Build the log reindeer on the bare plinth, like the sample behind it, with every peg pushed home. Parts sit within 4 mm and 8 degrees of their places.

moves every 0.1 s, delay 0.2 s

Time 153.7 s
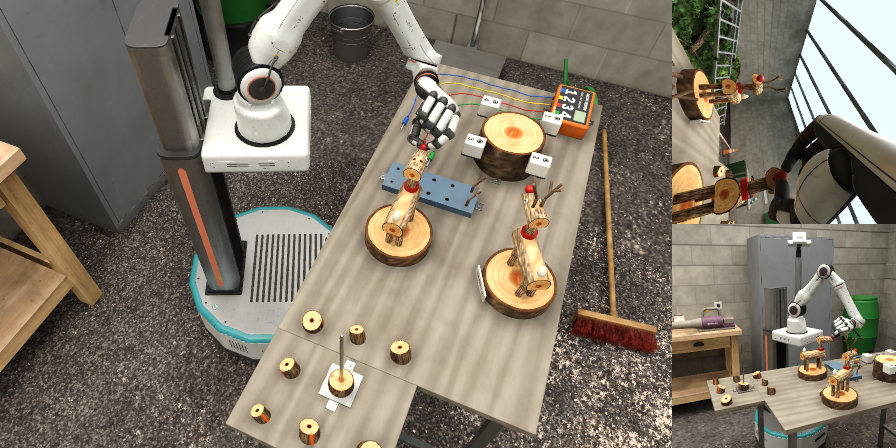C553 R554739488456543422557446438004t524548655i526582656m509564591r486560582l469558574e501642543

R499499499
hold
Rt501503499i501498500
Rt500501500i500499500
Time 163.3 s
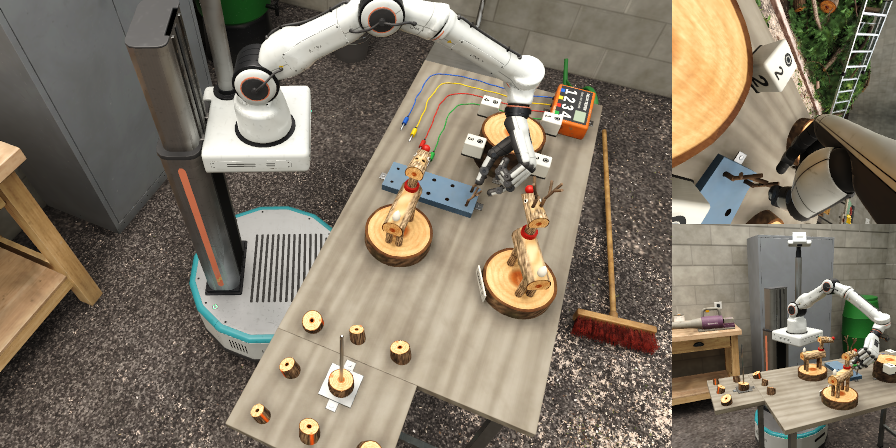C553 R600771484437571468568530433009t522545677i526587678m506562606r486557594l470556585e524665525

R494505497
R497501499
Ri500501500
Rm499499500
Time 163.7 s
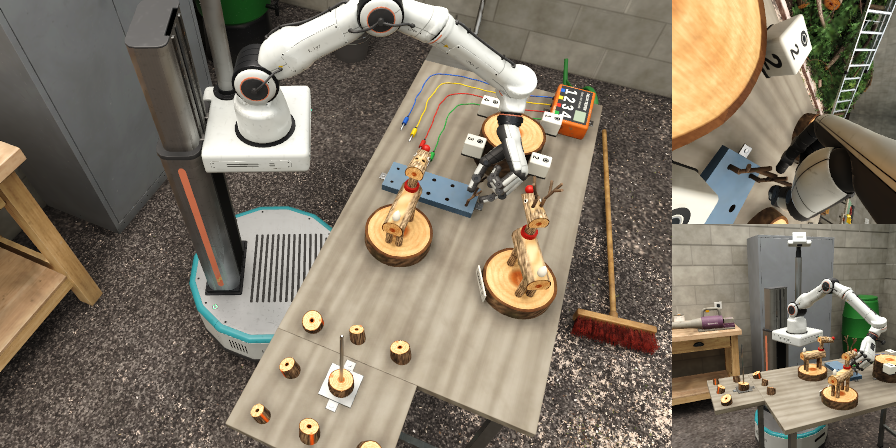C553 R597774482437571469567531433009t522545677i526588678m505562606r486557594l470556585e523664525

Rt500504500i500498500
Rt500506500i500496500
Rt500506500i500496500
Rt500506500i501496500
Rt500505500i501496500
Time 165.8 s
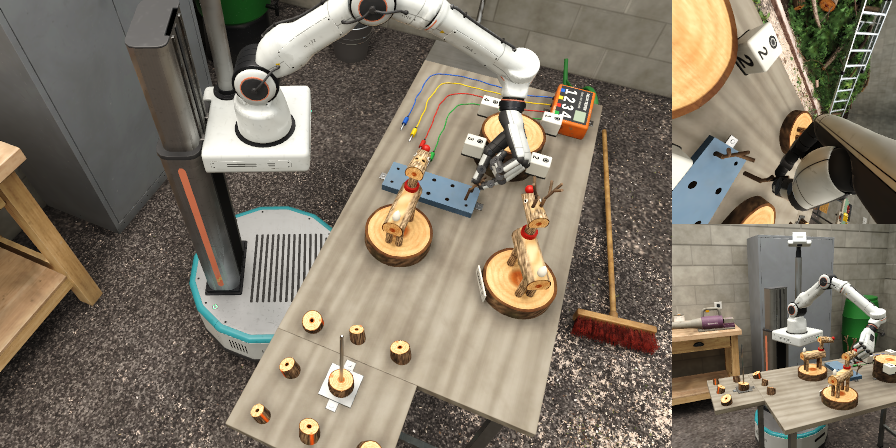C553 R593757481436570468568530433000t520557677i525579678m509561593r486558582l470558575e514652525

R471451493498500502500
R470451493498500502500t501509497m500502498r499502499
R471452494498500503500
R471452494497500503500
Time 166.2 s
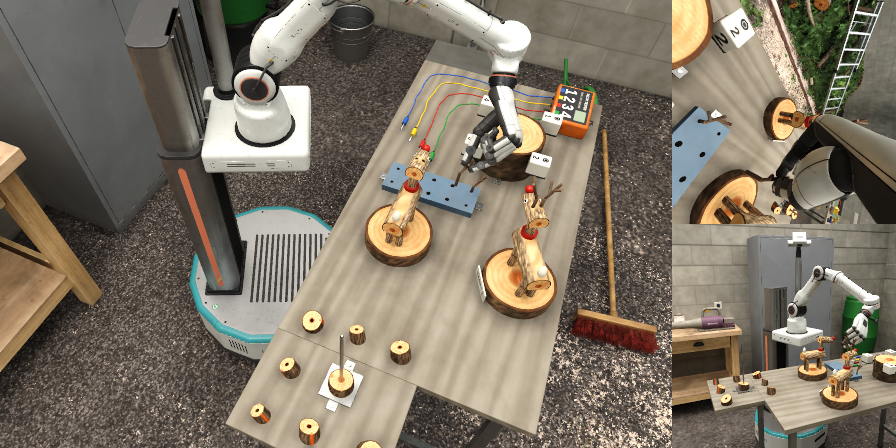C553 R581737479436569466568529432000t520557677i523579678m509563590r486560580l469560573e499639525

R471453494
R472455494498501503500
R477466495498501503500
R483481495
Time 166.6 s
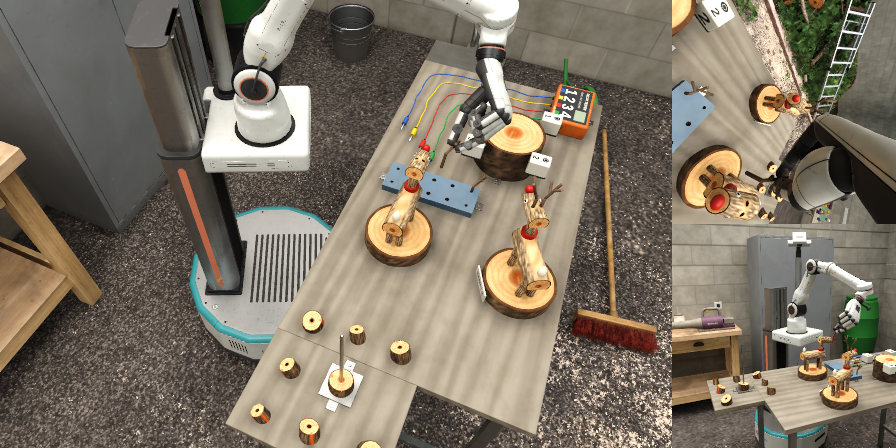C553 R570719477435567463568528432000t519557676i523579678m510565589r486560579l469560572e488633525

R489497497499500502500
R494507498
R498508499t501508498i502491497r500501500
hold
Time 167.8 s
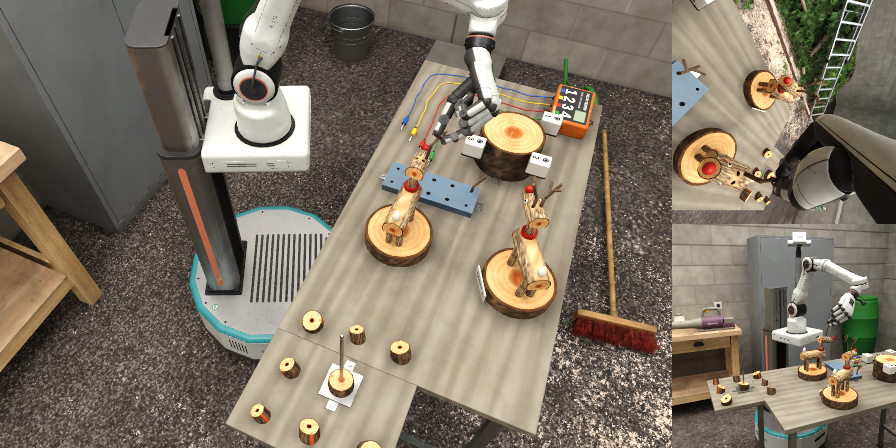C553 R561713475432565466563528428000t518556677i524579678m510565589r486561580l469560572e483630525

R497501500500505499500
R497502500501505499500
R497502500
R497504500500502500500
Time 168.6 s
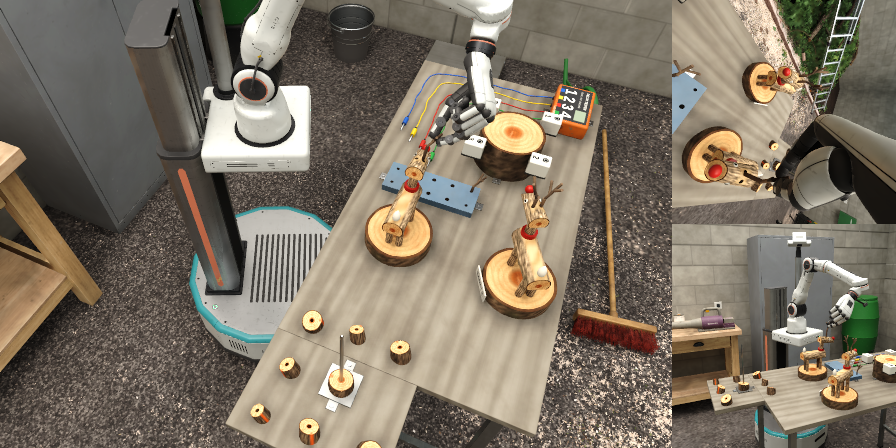C553 R559716475430567473556528422000t518556677i524579678m510565589r486561580l469560572e485631525

R499506500
R500506500499500502500
R499505500
R499505500
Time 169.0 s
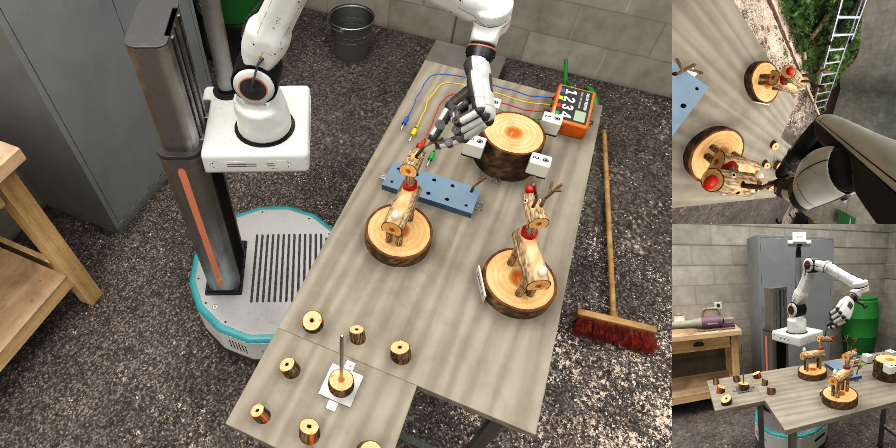C553 R559718476429565473556529422000t516557676i524579678m510565589r486561580l469560572e487632524

R497503500499500500500
R495502501499500498500
R494500502498499497500
R493499503498499496500
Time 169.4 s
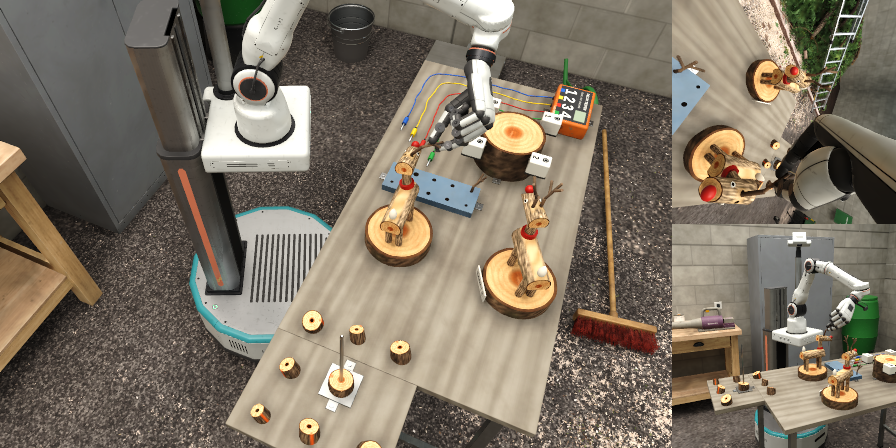C553 R559720476428564473555528422000t515557676i524579678m510565589r486561580l469560572e487632525

R494500502499500497500
hold
R499500499500500499500
R499500500t507508498
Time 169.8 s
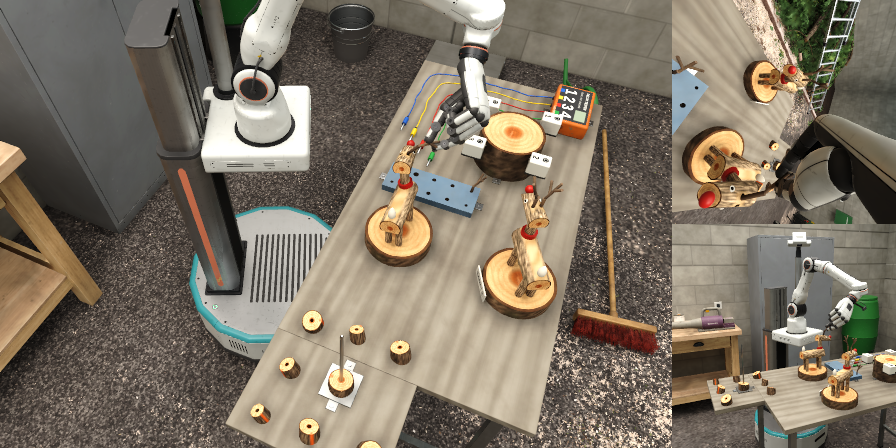C553 R557720477431567471557524421000t515557676i524579678m510565589r486561580l469560572e483630525

hold
hold
hold
R500498499
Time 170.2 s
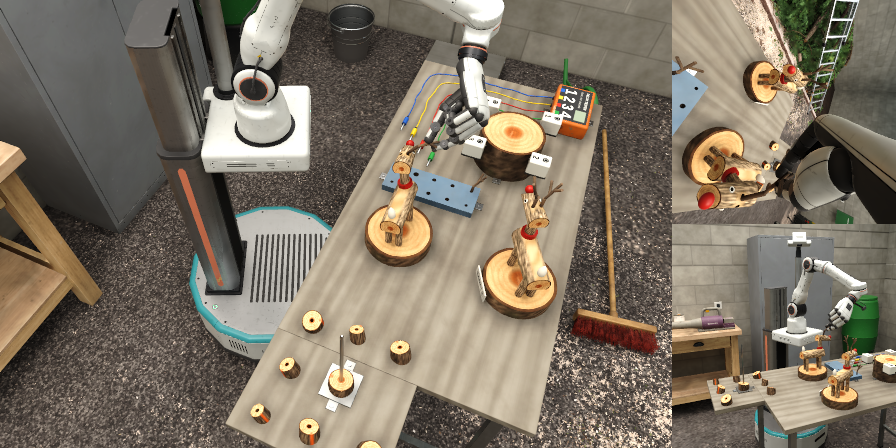C553 R557720477432567471557524421000t515557676i524579678m510565589r486561580l469560572e483630525

R502497498
R503496498
R502496498
R501495499
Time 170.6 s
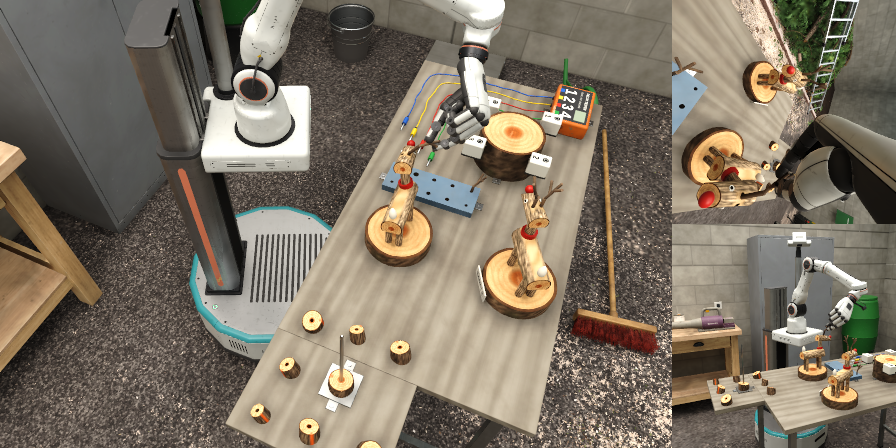C553 R558719476432567471557524421000t515557676i524579678m510565589r486561580l469560572e484631525

R501495499
R501494499
R500494499t506508498
R499494500
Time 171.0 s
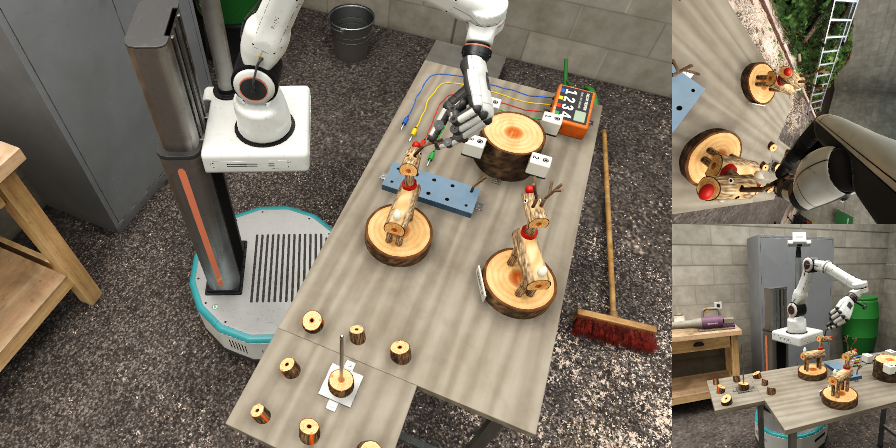C553 R559717476432567471557524421000t517557676i524579678m510565589r486561580l469560572e484631525

R498493500
R499493500
R499493500
R499493500
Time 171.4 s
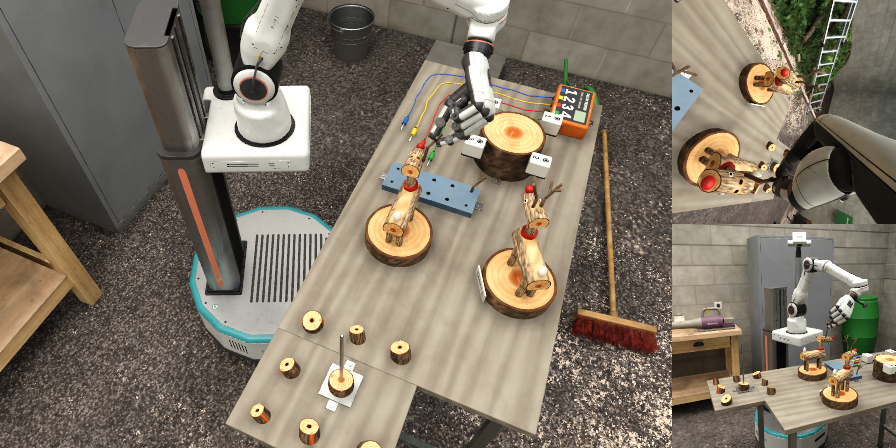C553 R559715476432567471557524421000t520556677i524578678m510565589r486561580l469560572e483630525

R499493500
hold
hold
R498499499
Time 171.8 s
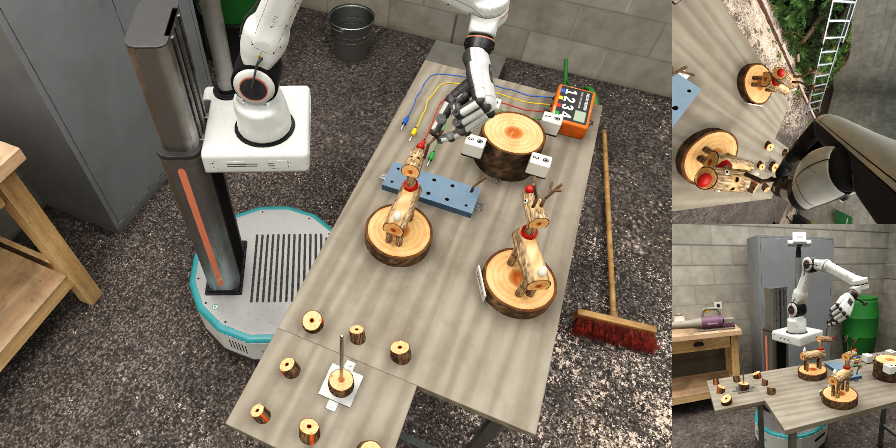C553 R559713476432567471557524421000t520556677i524578678m510565589r486561580l469560572e483630525

Rt502509497
R499499500
hold
R498499501499500499500
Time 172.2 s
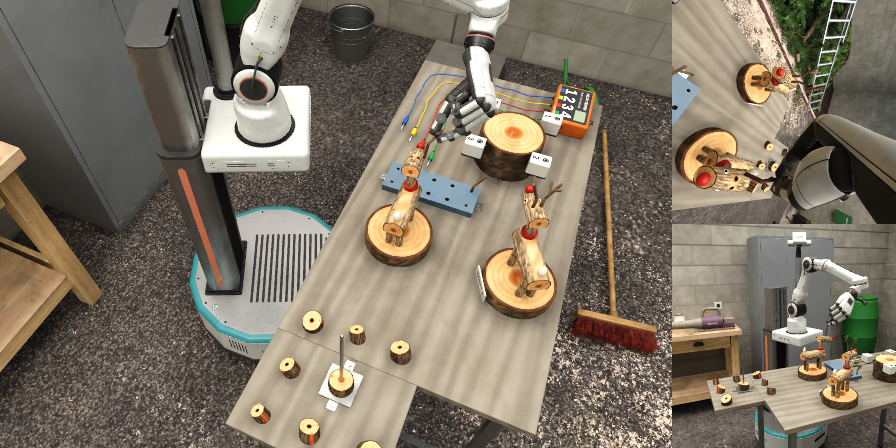C553 R559712475432567471557524421000t519556677i524578678m510565589r486561580l469560572e483630525

R495499503499499498500
R493499505498498497500
R492500505498498497500
R493500504498498497500t501509497
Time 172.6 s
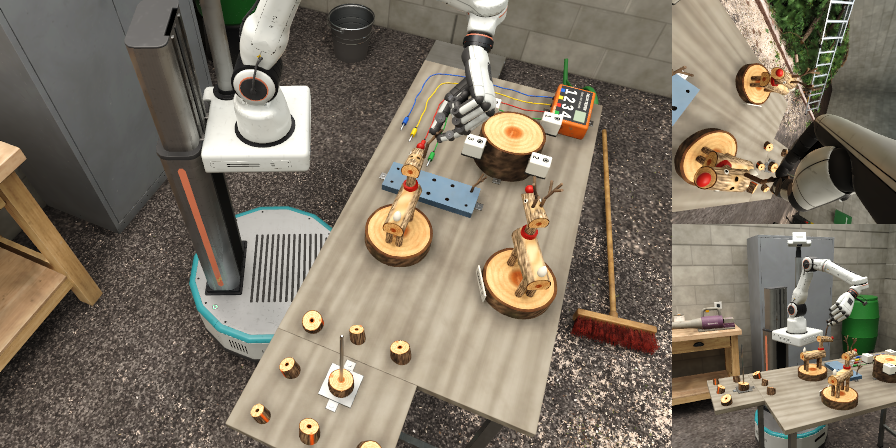C553 R559712476433568469558522422000t519556676i524578678m510565589r486561580l469560572e480629526

R493499504498499496500
R493499505498499496500
R493499505498498497500
R493499505498498497500
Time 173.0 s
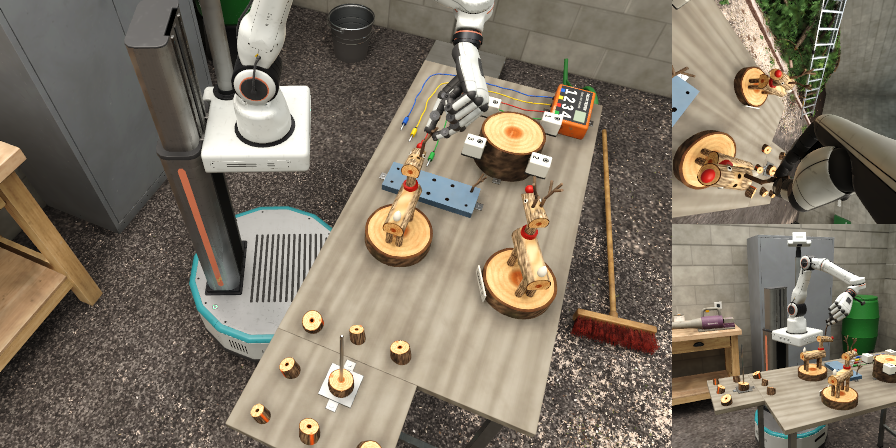C553 R556713478437570466561517422000t519556676i524578678m510565589r486561580l469560572e476628527

R493500505499498497500
R494500503499499498500
hold
R499499500
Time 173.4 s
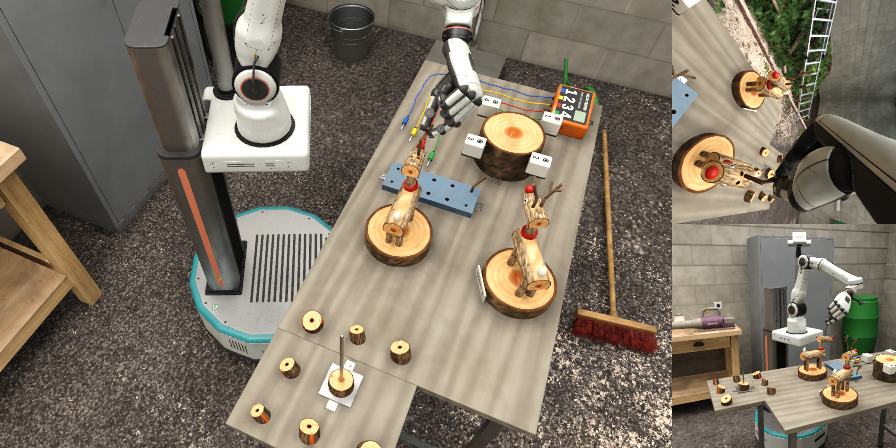C553 R554713480442572462564511424000t519556676i524578678m510565589r486561580l469560572e469626528

hold
hold
R499500500500500499500
R499499500499501498500
R499499500498501498500
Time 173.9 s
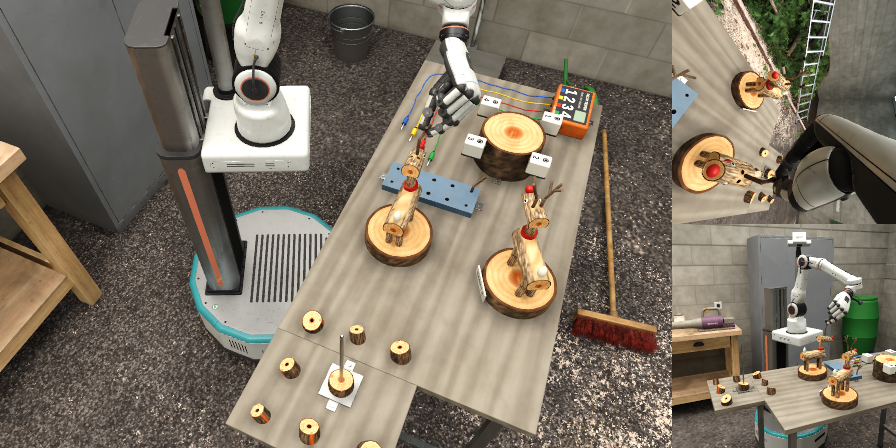C553 R554713481442572461564511424000t519556676i524578678m510565589r486561580l469560572e469626528

R499499500498501498500
R499500500499501498500
R499501500
R499502499
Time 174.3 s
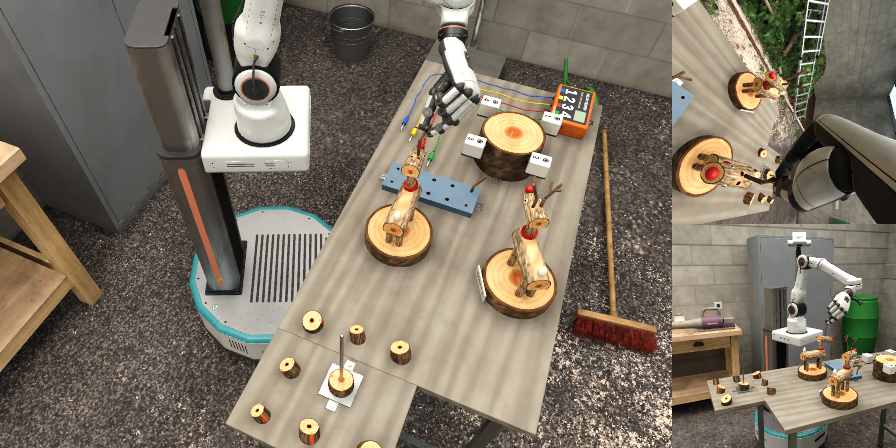C553 R554713481444573461563507423000t519556676i524578678m510565589r486561580l469560572e469626528

R499503499
R499503499t501509498
R499503499
R499503499
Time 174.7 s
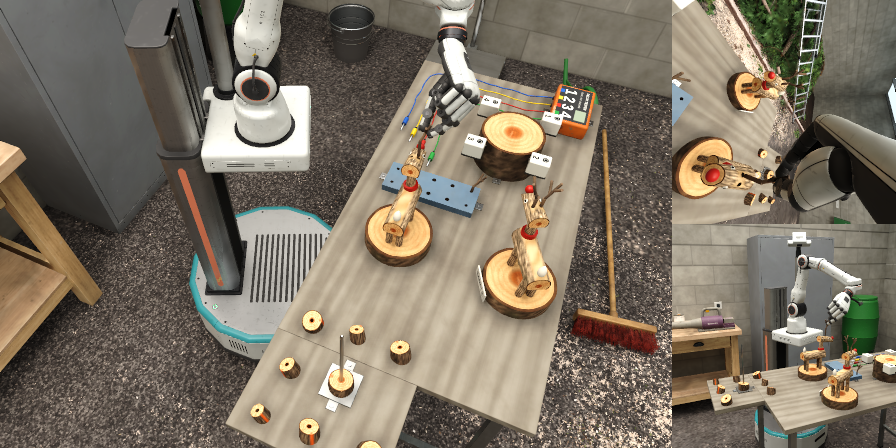C553 R554714480444573461563507423000t518556676i524578678m510565589r486561580l469560572e469626528

hold
hold
hold
R500500500
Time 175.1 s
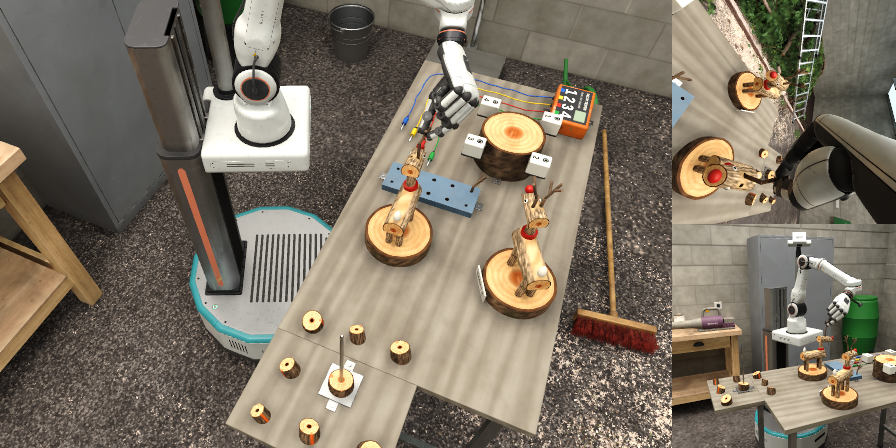C553 R554715480444573461563507423000t518556677i524578678m510565589r486561580l469560572e469626528

R500503500499501500500
R501505500498501501500
R501505500498502502500
R501505499499502502500
R501505499499501502500
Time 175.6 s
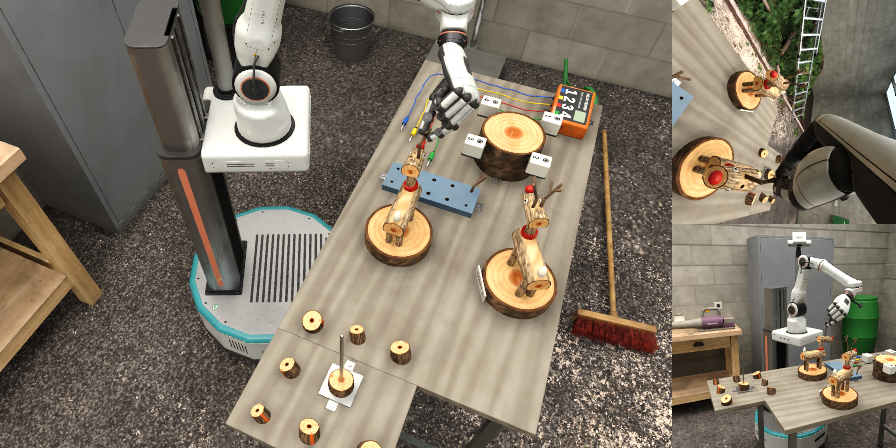C553 R554716480443572460562506422000t518556677i524578678m510565589r486561580l469560572e471626528

R501505499499501502500
R502504499499501502500
R503504498500501502500
R503503498501501503500
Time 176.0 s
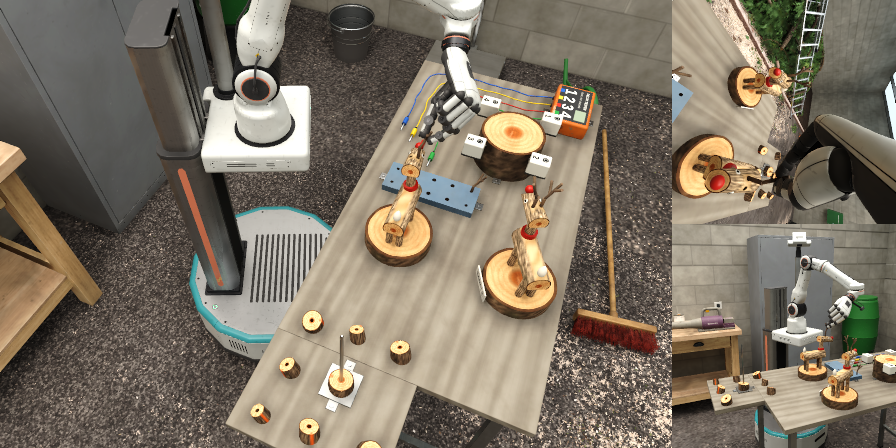C553 R555719480440569460560507420000t518557677i524578678m510565589r486561580l469560572e477628528

R503502498502500504500
R504503497502500503500
R503502497501500502500
hold
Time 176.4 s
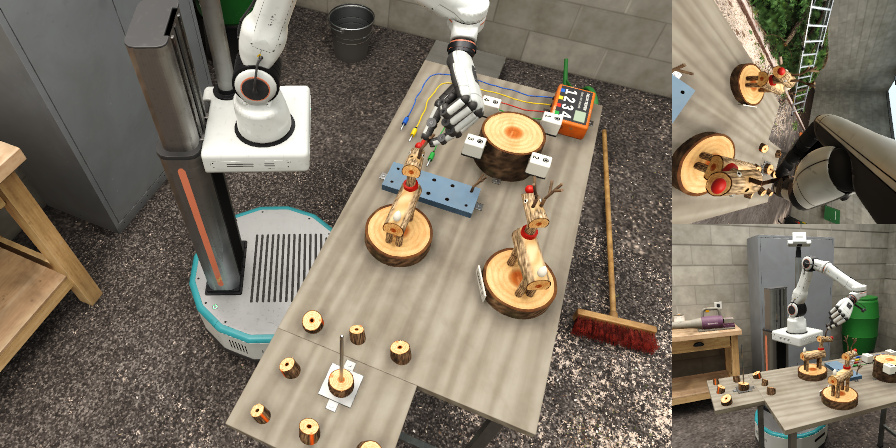C553 R556720479436567462559510420000t517557677i524578678m510565589r486561580l469560572e480629528

hold
R499499500500500500500
hold
hold
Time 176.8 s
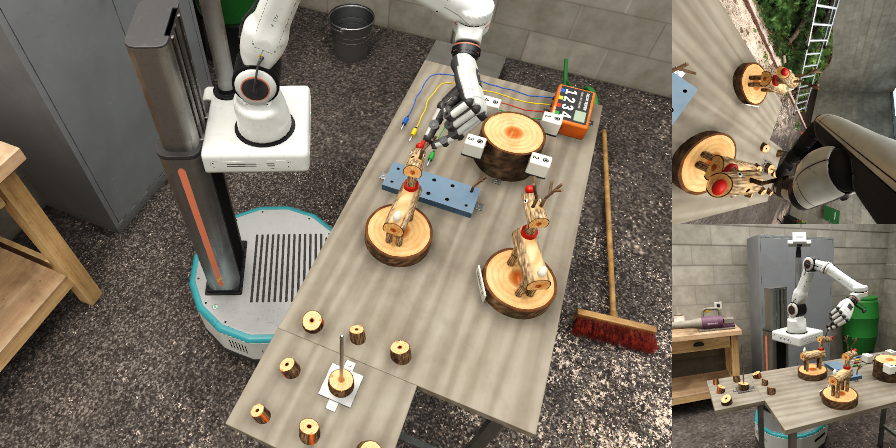C553 R557720479435566463559512420000t517557677i524578678m510565589r486561580l469560572e482630528

Rt501504499i500496499
Rt501500500i500499500
Rt500499500i500501500
Rt500498500i500501500
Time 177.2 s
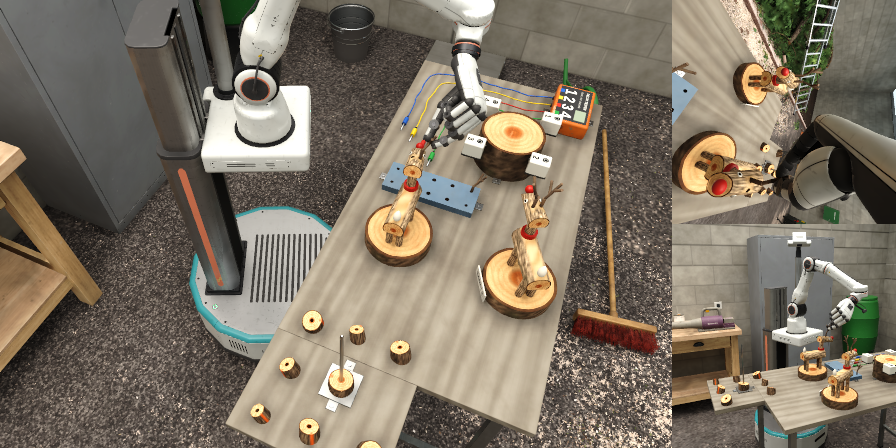C553 R557720479435566463558512420000t517556677i523579678m510565589r486561580l469560572e482630528

Rt500498500i500502500
Rt500498500i500503500
Rt502490500i499509500m500498506r500499502l501497503
Rt503491500i498507500m499500506r500497509l500498504
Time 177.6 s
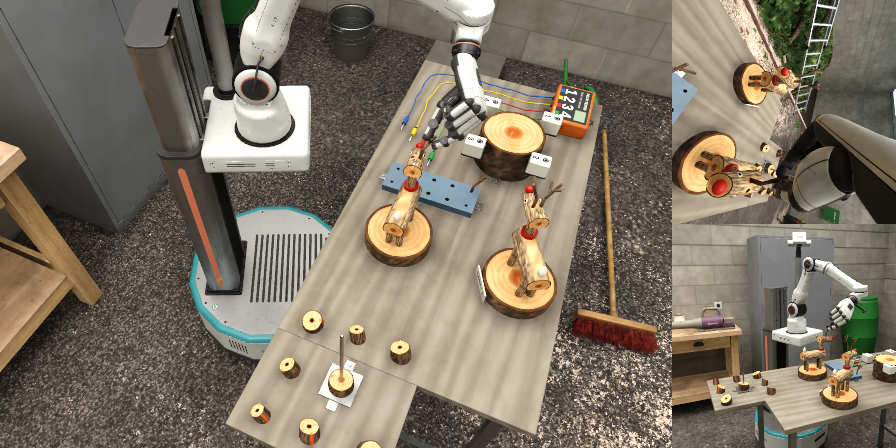C553 R557720479435566463558512420000t517553677i524581678m510565589r486561580l469560572e482630528

Rm499499506r500499507l501497508
Rt502498500m500497507r500499504l500499505
Rm500497507r500500503
Rm500498506l501500502
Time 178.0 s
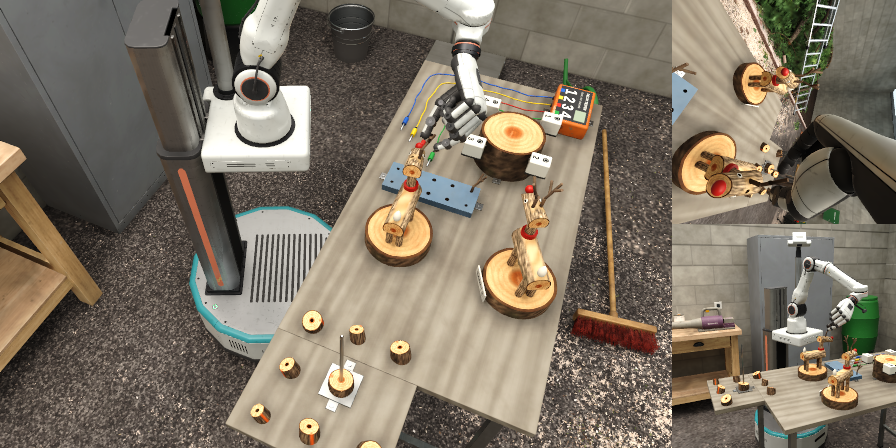C553 R557720479435566463558512420009t520545677i522589678m509562597r486559587l469556580e482630528

R499499500m500500503r500500503l501500502
Rm500501503r500500503l501500502
R503495502r500500503l500500503
R509489506m499501502r500499502
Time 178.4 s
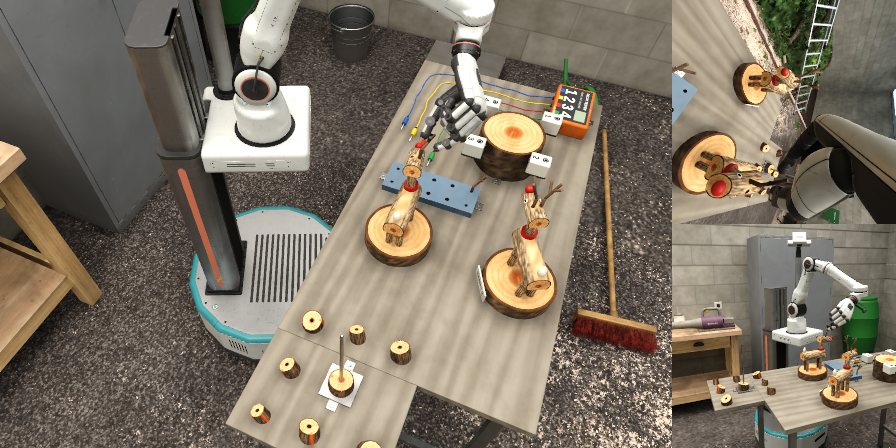C553 R557720479435566463558512420009t521544677i522589678m509560603r486558591l470556582e482630528

R512484508500501499500r500499502
R511483509500502498500m500501501
R503483509499506494500
R493482509498511489500
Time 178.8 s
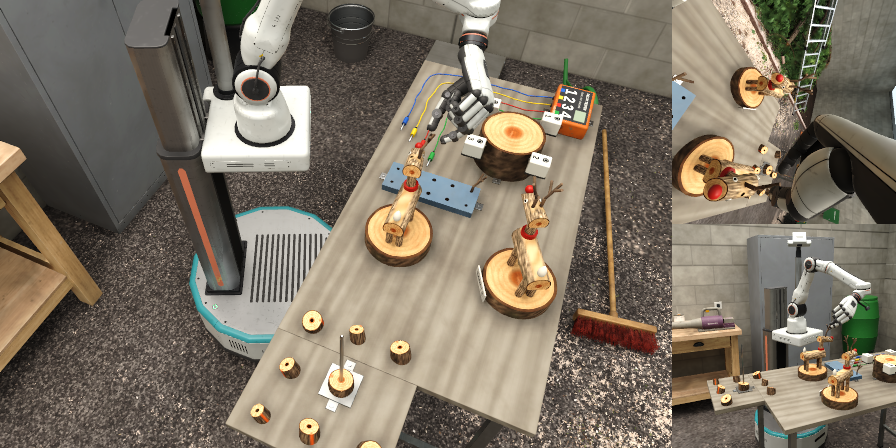C553 R562715482436567464558511419009t521544677i522589678m509561605r486557594l469556584e484631528

R484480509498515484500
R479480510497517481500
R477483511497518481500
R477488512497518481500
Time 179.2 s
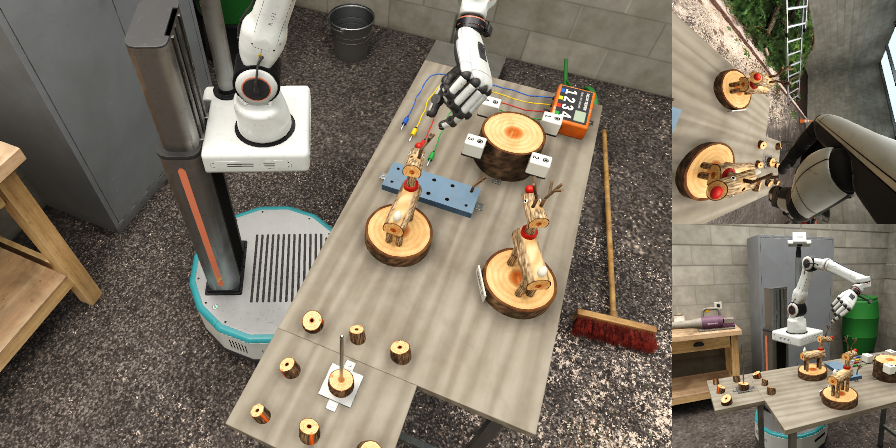C553 R558707487446580473541497409010t521544677i522589678m509562605r486557594l469556585e475627529

R476494512498519481500
R476501511498519482500
R479509510497519482500
R483516508497518482500
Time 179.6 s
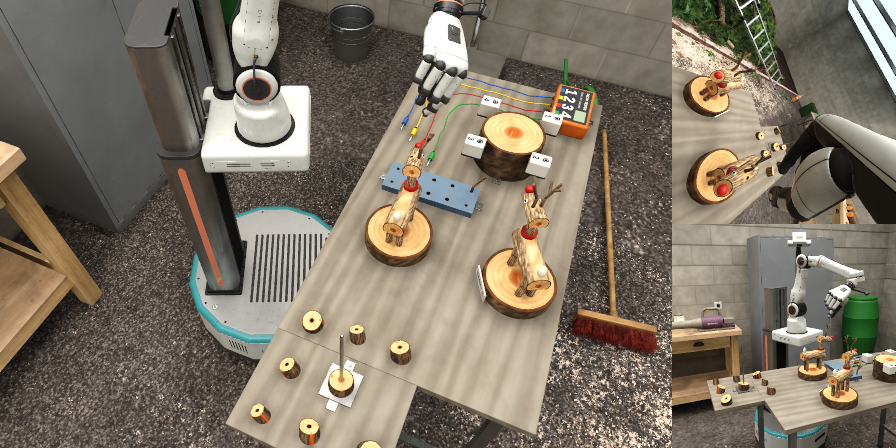C553 R549705493466592482511485402010t521544677i522589678m509562605r486557594l469556585e462624529

R485522506498519481500
R487525505498519481500
R488525505497518481500
R488525506497518481500
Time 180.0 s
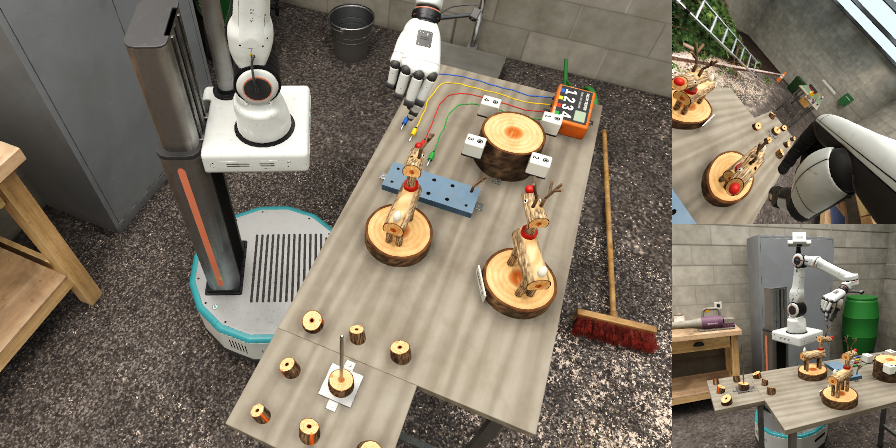C553 R544714496490598484479482404010t521544677i522589678m509562605r486557594l469556585e456623529

R488526506498518481500
R488526506498518481500
R489525505498518482500
R490523505498517483500
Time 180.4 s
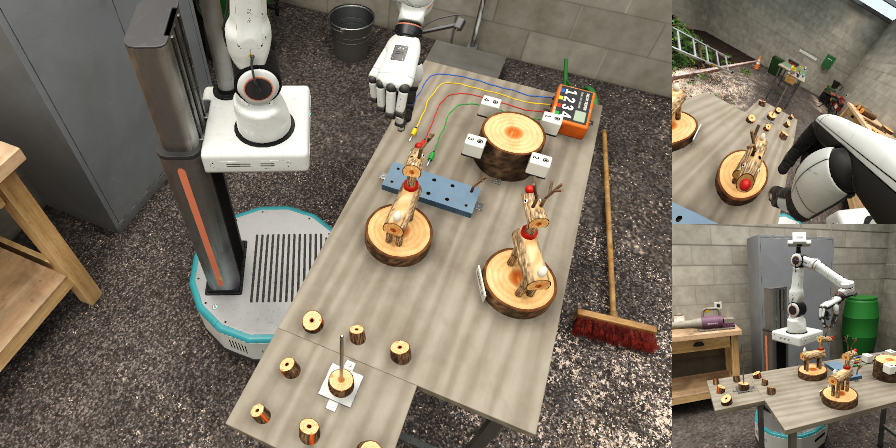C553 R540726499514597479449489415010t521544677i522589678m509562605r486557594l469556585e453623529

R495521503499513486500
R502517499500509490500
R508513496500505495500
R512509495
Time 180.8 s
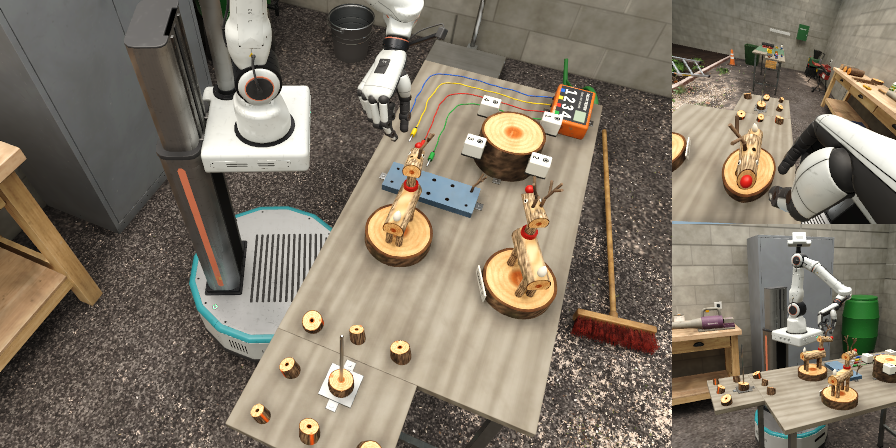C553 R539735500530591471432499427010t521544677i522589678m509562605r486557594l469556585e455623529

R510506496501501500500
hold
R501499499
hold
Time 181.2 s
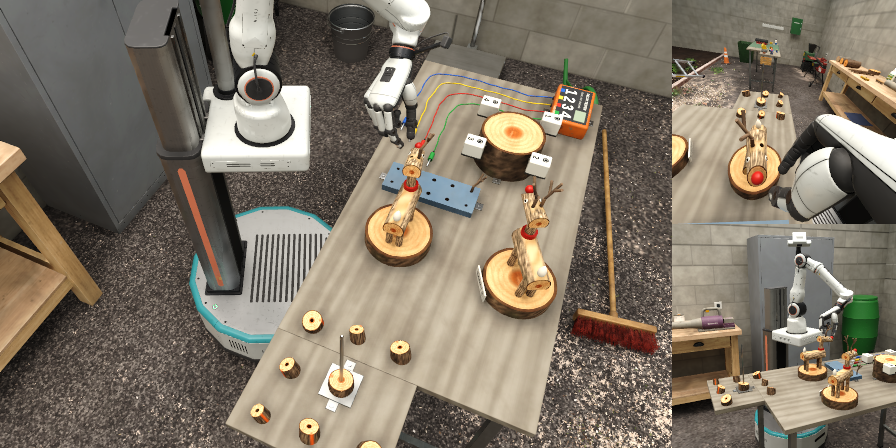C553 R544738498530591471430500429010t521544677i522589678m509562605r486557594l469556585e460624530

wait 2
R499500499
R500502499
R502503498
R503504498499499500500
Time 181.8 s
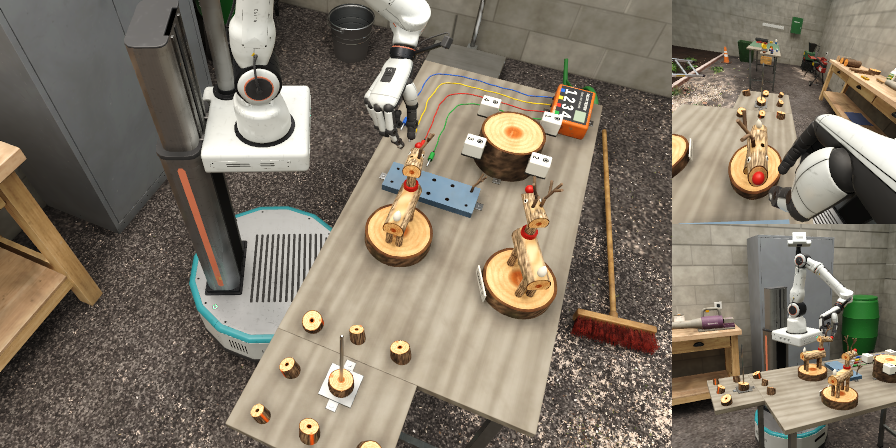C553 R544738498530591471430501428010t521544677i522589678m509562605r486557594l469556585e460624530

R502504497
R502504497
R502503498
R503502498
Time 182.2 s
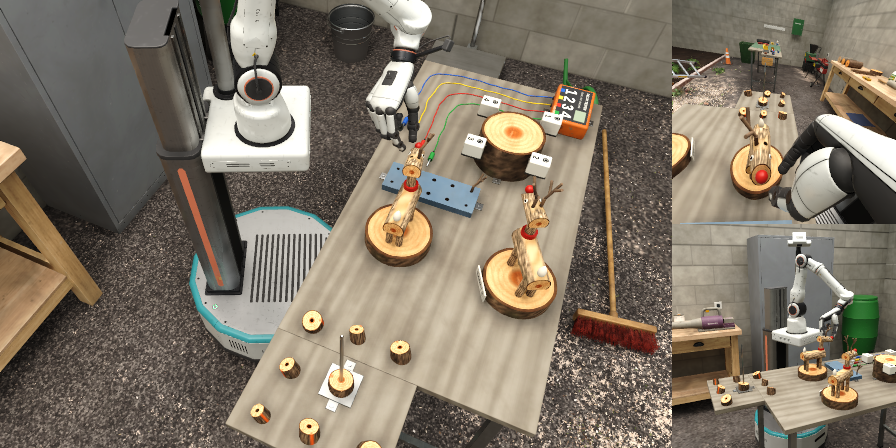C553 R545740497531591471431500428010t521544677i522589678m509562605r486557594l469556585e463624530

R503501498
R503500499
R502500499
R502500499
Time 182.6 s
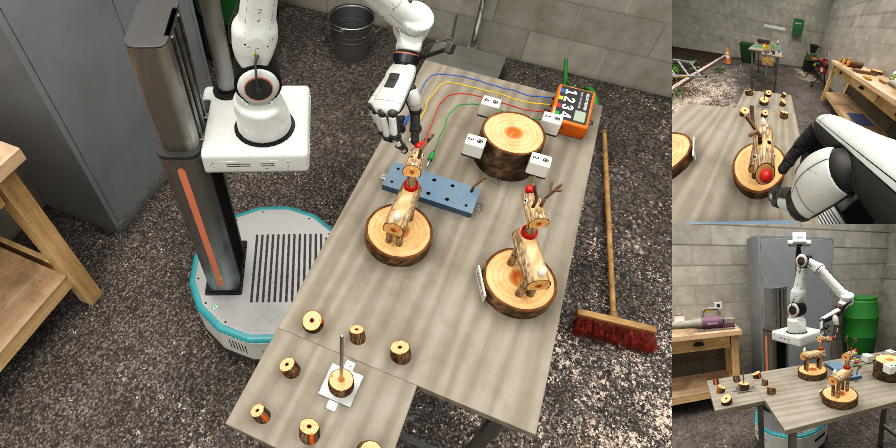C553 R547741496530591471431500428010t521544677i522589678m509562605r486557594l469556585e464625530

R502499499
R502499499
R502499498
R503500498
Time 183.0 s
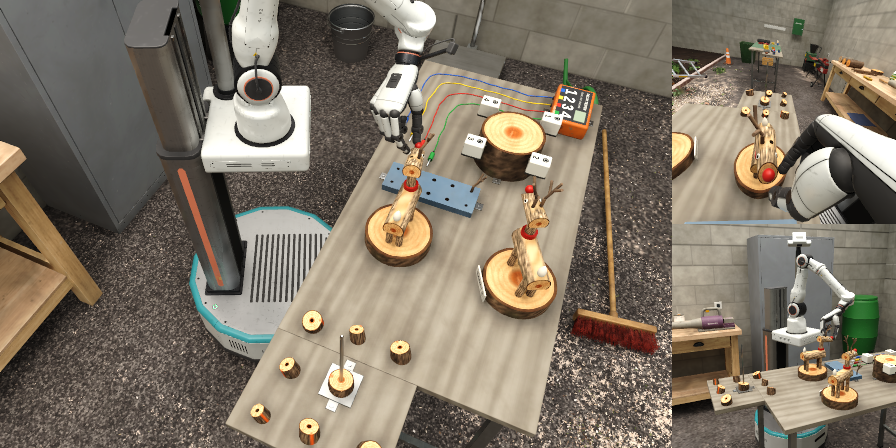C553 R548741496530591471431500428010t521544677i522589678m509562605r486557594l469556585e465625530

R503500499
hold
hold
R489496503
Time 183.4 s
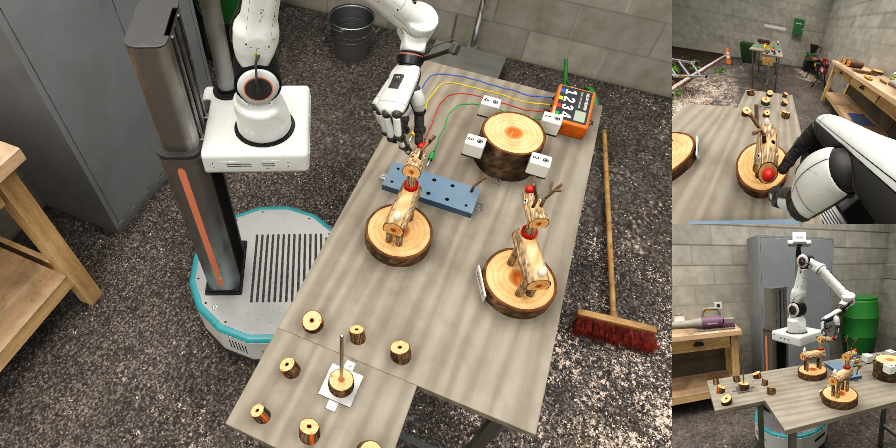C553 R549741496530591471431500428010t521544677i522589678m509562605r486557594l469556585e466625530

R480491507500499500500
R481484510501495503500
R489478511502491507500
R500472513503485511500
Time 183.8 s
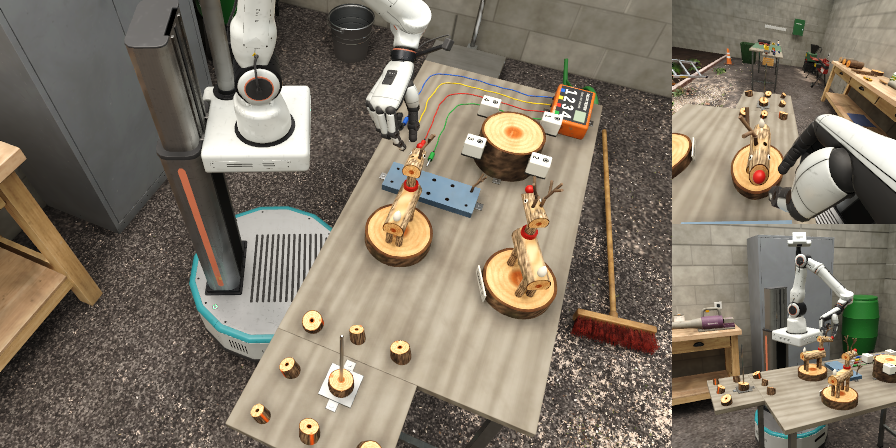C553 R543738499530591472433499425010t521544677i522589678m509562605r486557594l469556585e458624530

R510471513504480515500
R524482509505478517500
R536497504505477517500
R544509500505477517500
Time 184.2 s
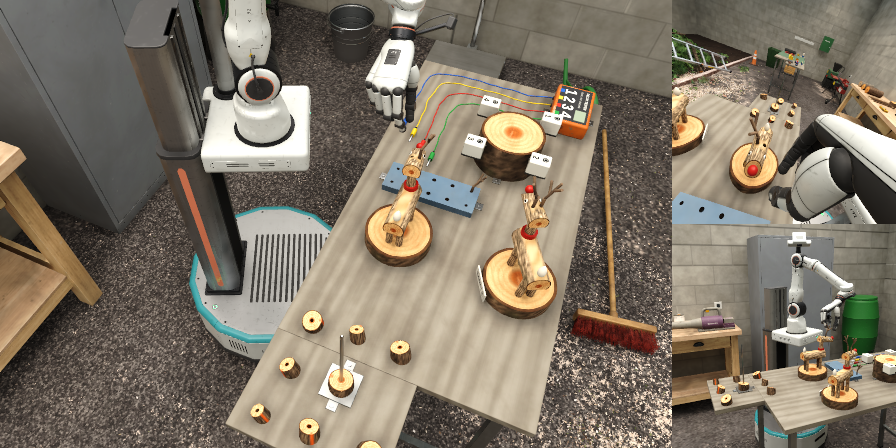C553 R546727504517597484457493410010t521544677i522589678m509562605r486557594l469556585e454623529

R547514498505477516500
R548518497505477515500
R549520497505477515500
R547521496505477515500
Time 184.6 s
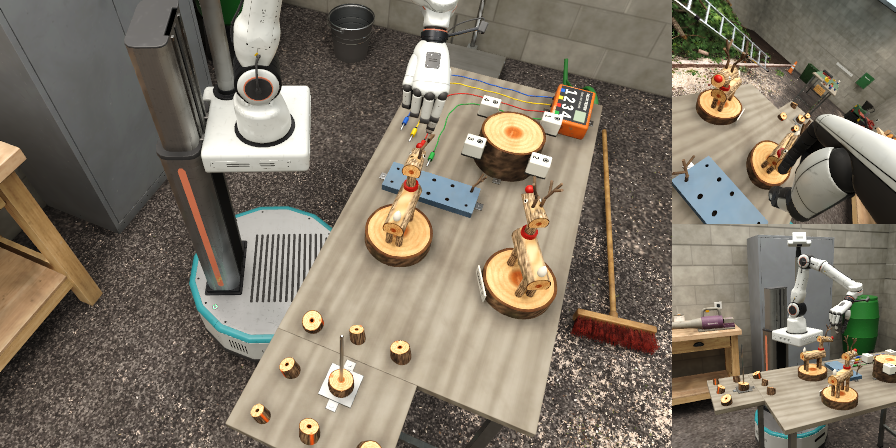C553 R564733505494600494492494401010t521544677i522588678m509562605r486557594l469556585e473627531

R545523495505477515500
R544526493505476515500
R542528493505477514500
R541529492505477514500
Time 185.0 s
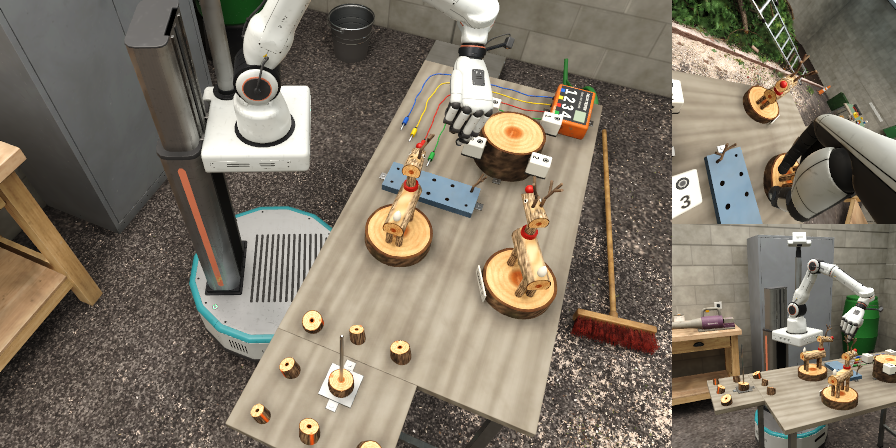C553 R583742503470595496526504404010t521544677i522588678m509562605r486557594l469556585e495636531

R540530492505477514500
R539531492505477514500
R536530493505479513500
R527527494504483509500
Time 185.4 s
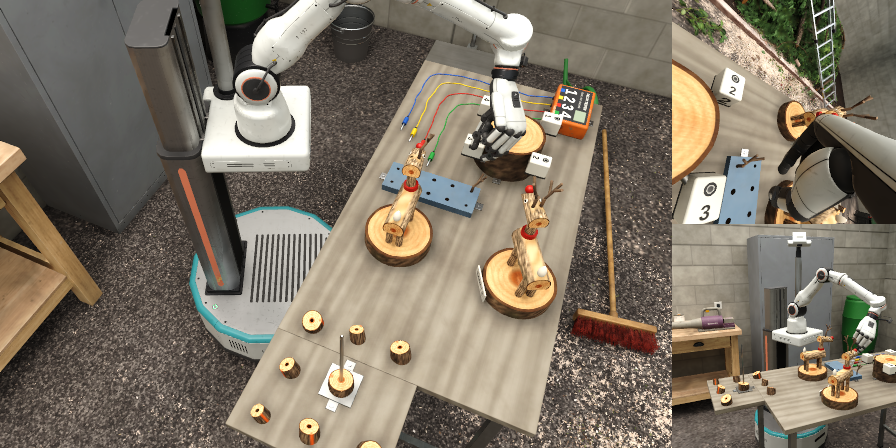C553 R600755499450586489554521419010t521544677i522588678m509562605r486557594l469556585e514652529

R516525495503488506500
R504521495502494502500
R498517496501498500500
R497509498500499499500
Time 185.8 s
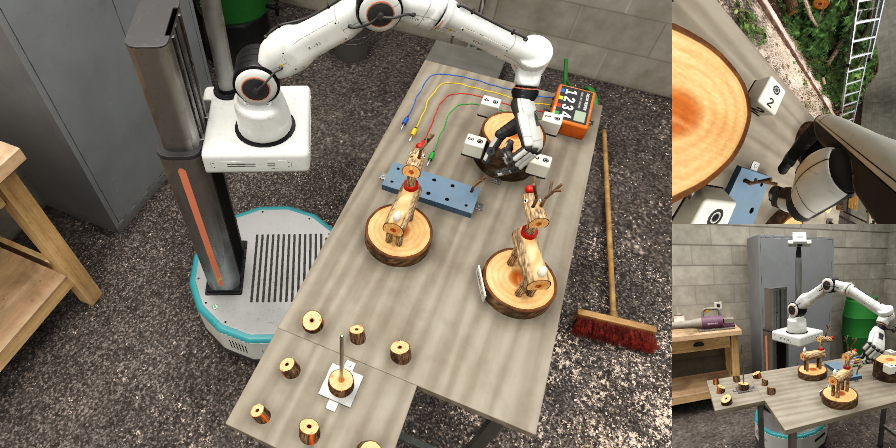C553 R607765497442580483565532431010t521544677i522589678m509562605r486557594l469556585e523664527

R498503499
hold
hold
R496504499500500499500
